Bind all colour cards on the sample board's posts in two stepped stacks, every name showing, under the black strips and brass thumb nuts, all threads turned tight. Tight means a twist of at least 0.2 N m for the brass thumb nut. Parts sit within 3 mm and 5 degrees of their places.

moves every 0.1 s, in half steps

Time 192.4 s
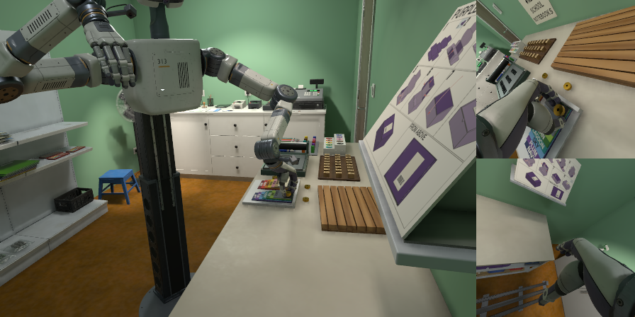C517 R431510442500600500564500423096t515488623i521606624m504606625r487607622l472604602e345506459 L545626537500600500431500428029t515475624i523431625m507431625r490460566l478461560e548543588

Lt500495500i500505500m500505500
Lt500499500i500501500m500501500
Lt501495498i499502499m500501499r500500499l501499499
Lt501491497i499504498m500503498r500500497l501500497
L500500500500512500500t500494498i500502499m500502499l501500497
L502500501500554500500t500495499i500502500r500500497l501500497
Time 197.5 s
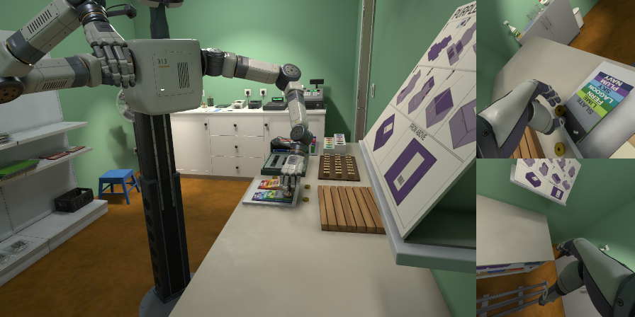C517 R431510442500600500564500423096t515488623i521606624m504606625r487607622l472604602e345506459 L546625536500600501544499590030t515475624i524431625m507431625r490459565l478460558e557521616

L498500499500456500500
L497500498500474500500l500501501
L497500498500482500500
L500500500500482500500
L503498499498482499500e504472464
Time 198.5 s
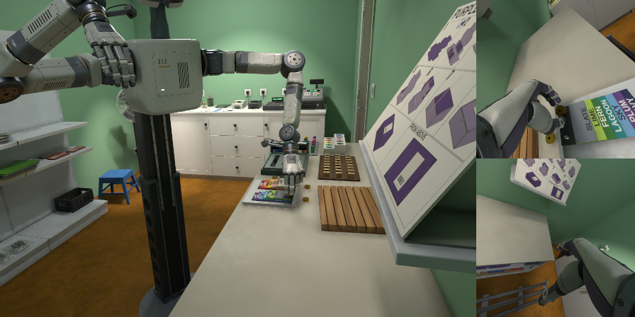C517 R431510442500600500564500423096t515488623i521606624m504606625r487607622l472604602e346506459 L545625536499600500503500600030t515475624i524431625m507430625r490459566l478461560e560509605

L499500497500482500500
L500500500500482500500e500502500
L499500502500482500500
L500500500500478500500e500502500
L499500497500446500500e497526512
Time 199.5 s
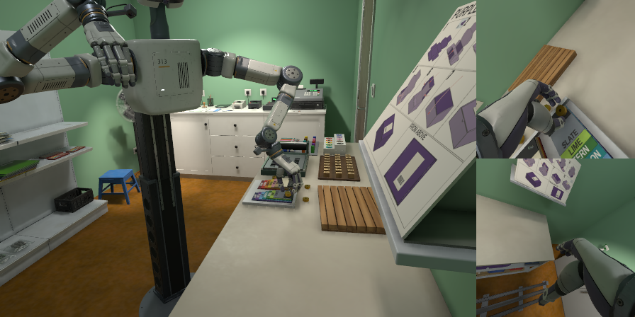C517 R431510442500600500564500423096t515488623i521606624m504606625r487607622l472604602e346506459 L546625537499600500410499544030t515475624i524431625m507430625r490459566l478461560e557526605

L498506496501372498500
L500506496501372498500e471556427
L499508497501372498500
L498508499499378497500e468546446
L498506499501418498500
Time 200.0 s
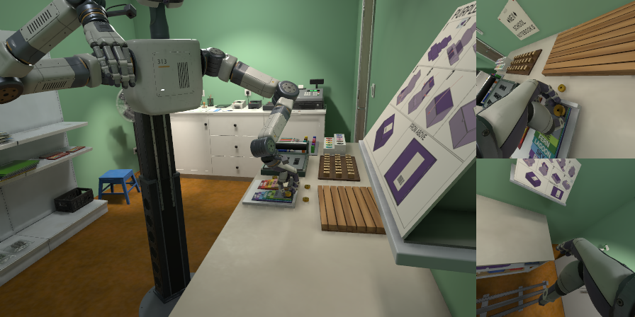C517 R431510441500600500564500423096t515488623i521606624m504606625r487607622l472604602e346506459 L545626536500600500415500448030t515475624i524431625m507430625r490459566l478461560e550540589

L501502498500466500500
hold
hold
hold
Lt500495500i500504500m500504500
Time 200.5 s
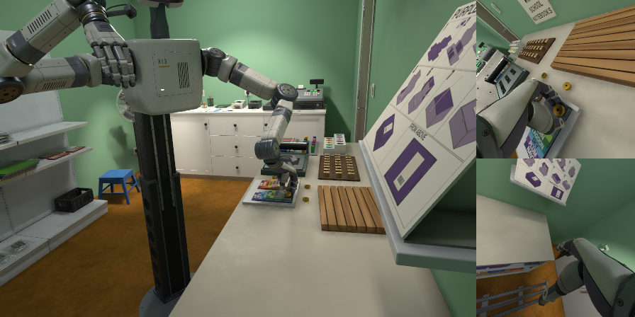C517 R431510442500600500564500423096t515488623i521606624m504606625r487607622l472604602e345506459 L545627537500600500431500428030t515475624i524431625m507430625r490459566l478461560e549542588

hold
Lt500495500i500504500m500504500
Lt500501500i500504500m500505500
Lt500497499i499500500m499500500r500500499
Lt500493498i499501499m499501499r500500498l501499498
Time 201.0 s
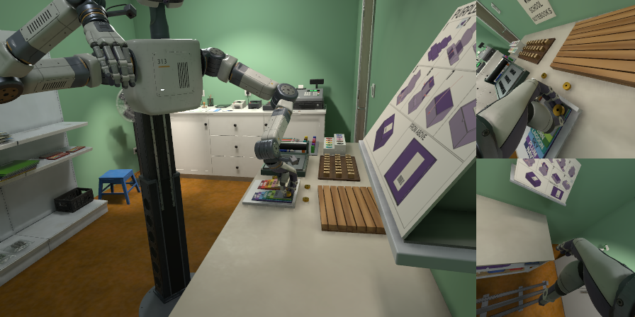C517 R431510442500600500564500423096t515488623i521606624m504606625r487607622l472604602e345506459 L545627536500600500430500428022t515472624i523436625m506435625r490459566l478461560e549542587

L500500500t501487497i499503499m499503498r500500497
Lr500500497l501499497
L502500501500522500500t501487497i500505499m500504499r500500497
L502500501500568500500r500500497l501500498
L503500502500608500500t501488496r500500497l500500498e527460539
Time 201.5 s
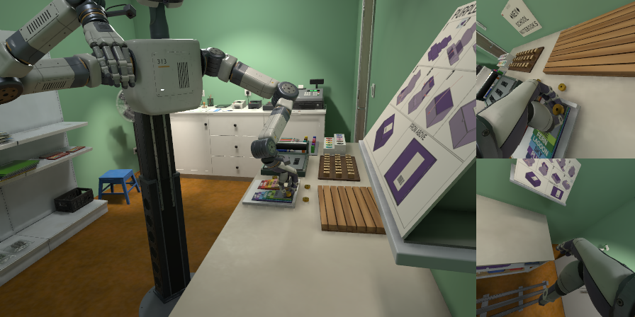C517 R431510441500600500564500423096t515488623i521606624m504606625r487607622l472604602e345506459 L545627536500600500412500452019t515470624i524436625m506436624r490459562l479460556e550540589

L503500502498624499500r500500497l500500498
L503500502498628499500m500504498l500500498e531444563
L504500500500628500500r500499497l500499498
L503498499500628500500e522440569
L503498499500626500500m500503499r500499498l500499498e513452580
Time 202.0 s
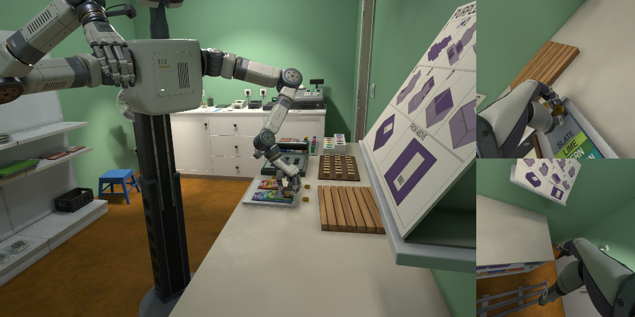C517 R431510442500600500564500423096t515488623i521606624m504606625r487607622l472604602e346507459 L545627536500600500418500558018t516470624i524437625m506437624r490459558l478459553e557527604

L503500499500628500500
L503500499499628502500r500499498l500499498
L502498497497628501500
L500498496497628501500
L499498494499628502500
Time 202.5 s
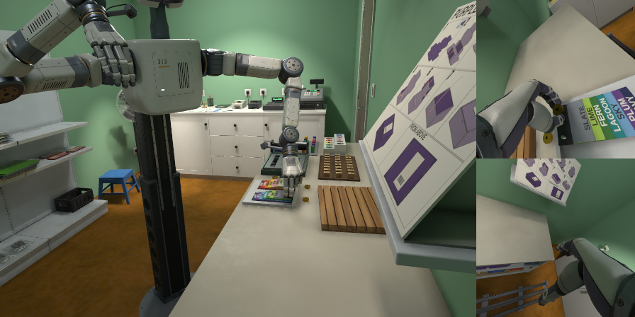C517 R431510442500600500564500423096t515488623i521606624m504606625r487607622l472604602e346506459 L545627537500600500515500599018t516470624i524436625m506437624r490458556l478458551e559515611

L500498493499628502500e504480427
L499498494499628502500e497516446
L498498496502628501500t499487497m500502500r499499500e490548456
L498498499503628499500e486554444
L498500499503628499500t498486496
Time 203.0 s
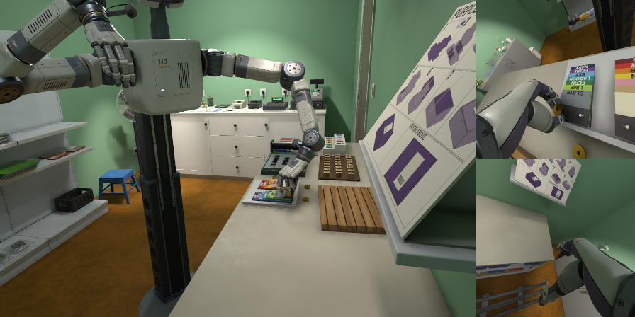C517 R432510442500600500564500423096t515488623i521606624m504606625r487607622l472604602e346507459 L546627536500600500595500530018t516470624i524436625m506436625r490457556l478458551e558519597

L497500498502628501500t499487496m500503498
L497500498502628501500t500488496
L496500500500628500500e471514415
L496498500501628498500
L496500500503628499500e473508442
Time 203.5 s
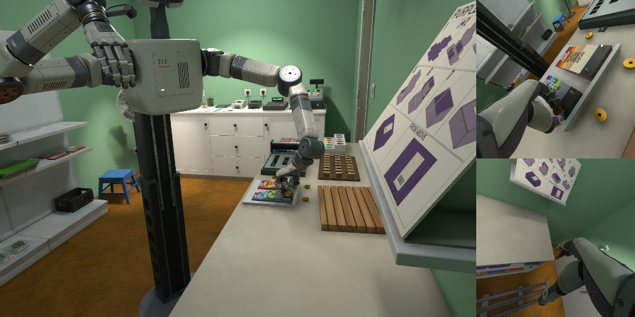C517 R431510441500600500564500423096t515488623i521606624m504606625r487607622l472604602e346506459 L545627536501600499569499428019t515470624i524436625m506436624r489457556l478458551e552523575

L497500501503628499500
L496500502502628501500e486498470
L498498503501626498500e496500491
L499500502501606498500
L499498502500560500500
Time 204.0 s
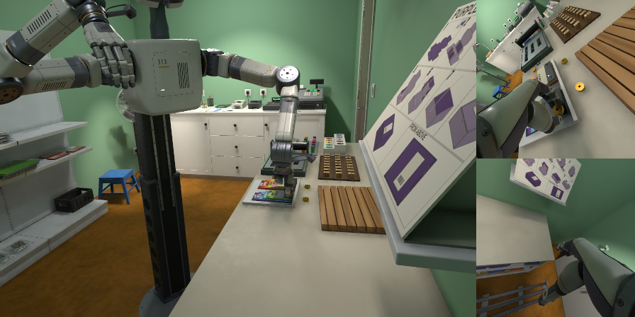C517 R431510441500600500564500423096t515488623i521606624m504606625r487607622l472604602e346507459 L545627536500600500475500403018t515470624i524436625m506436624r489457556l478458551e549523568

hold
hold
hold
L499496502501450498500t500490498m500502500
L499494502501400498500t500496499i500502500m500501500
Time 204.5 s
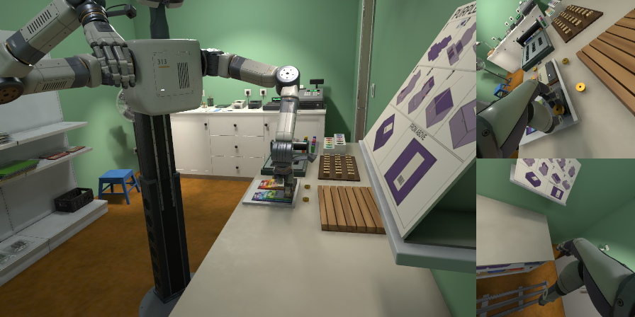C517 R431510441500600500564500423096t515488623i521606624m504606625r487607622l472604602e346507459 L545627536501600500493500400019t515470624i524436625m506436625r489457556l478458551e549523569

L499492502500374500500t500501500i500499500m500500499
L499490502499374502500t501503500i500497500m500498499
L500492500499372502500t501503500i500496500m500497500
L500494500500372500500i500498500
L501498498500374500500i500499500m500499500
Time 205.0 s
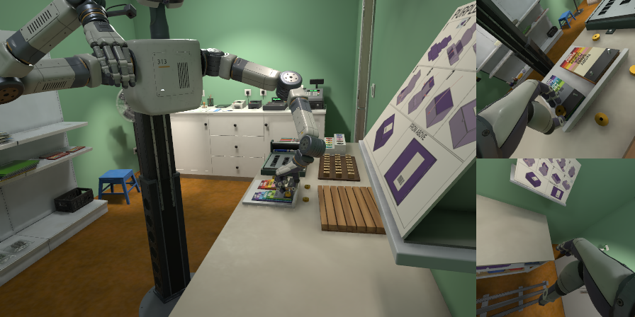C517 R431510442500600500564500423096t515488623i521606624m504606625r487607622l472604602e346507459 L545625536501600501587500450026t515473624i524433625m506433624r489457556l478458551e553529581

L500500500497374501500t500502500i500499500m500499500r500501502l500501501
L502500501497374501500m500498501r500502506l501502505
L502498501498374499500i500498500r500501504l501502504e515484610
L500500500498374499500r501502504l501501506
L500500500498376499500r501502504
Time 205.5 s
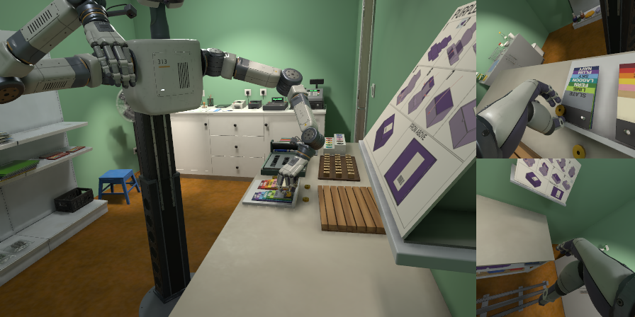C517 R431510442500600500564500423096t515488623i521606624m504606625r487607622l472604602e346506459 L546625536500600501583499555029t515475624i524431625m506431625r490460562l479461557e557527606

L499500502497396501500l500500504
L497498501497418501500r500500502
L498500499498432499500r500500502
L498500499498440499500r500499501
L498500499498456499500r500499501
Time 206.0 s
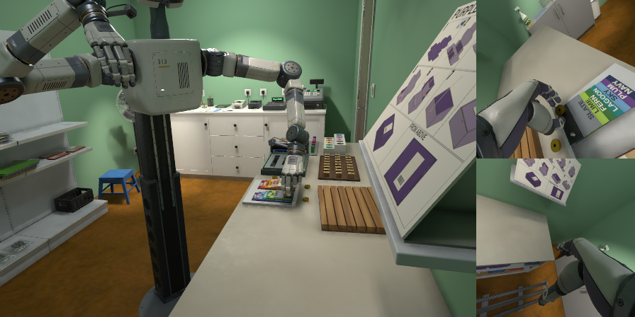C517 R431510442500600500564500423096t515488623i521606624m504606625r487607622l472604602e346507459 L546625536500600500531500595029t515475624i524431625m506431625r491460565l478460559e558519616

L497498498499472502500
L497500498499482502500
L498500499500484500500
L503498499500482500500e505468456
L504498500501482498500e501486487
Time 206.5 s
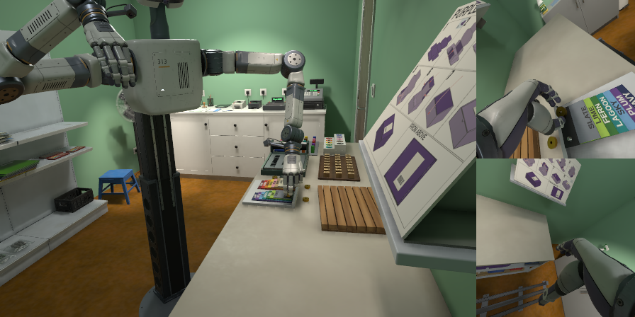C517 R431510441500600500564500423096t515488623i521606624m504606625r487607622l472604602e346506459 L545624536499600499513501599029t515475624i524431625m506431625r491460566l478460559e560509604

L500502504502482501500e500504504
L501502503500482500500e500500500
L499502502500482500500e500500500
L499502502500482500500
L498500499500482500500
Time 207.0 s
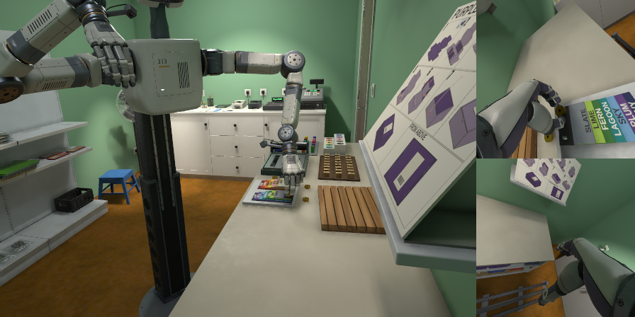C517 R431510442500600500564500423096t515488623i521606624m504606625r487607622l472604602e346506459 L546625536500600499498500600029t515475624i524431625m506431625r491460566l478460559e560509605

L500500500500482500500e500500493
L500500500500484500500e500498496
L500500500500474500500e500504500
L500498496500436500500e497530519
L499500497500396500500e490568534
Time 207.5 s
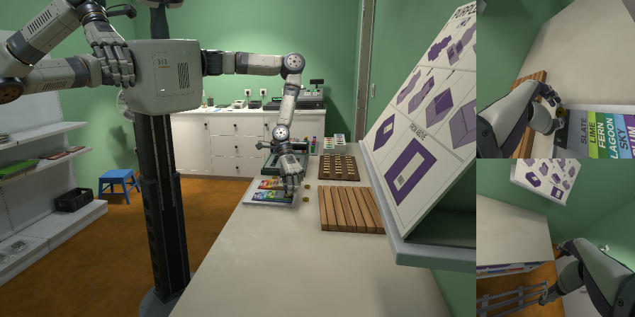C517 R431510442500600500564500423096t515488623i521606624m504606625r487607622l472604602e346507459 L545625535499600499463501593029t515475624i524431625m506431625r491460566l478460559e560511605

L498502506502378501500e484588525
L500502507502374501500
L499502502500374500500
L499504497501374498500e479562429
L499506497501372498500
